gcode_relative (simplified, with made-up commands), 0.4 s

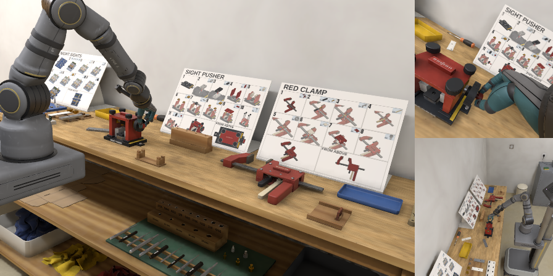R 474 -37 82, 2 32 -95, 100 -6 0, 5, tips 11 27 104, 15 51 105, 6 38 53. Base. Camera -444 -924 422, 80 53 -28, 57 -82 7

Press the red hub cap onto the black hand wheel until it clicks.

G91 G1 X-0.1 Y-5.4 Z0.7 A0.0 B0.0 C0.0 S0.0
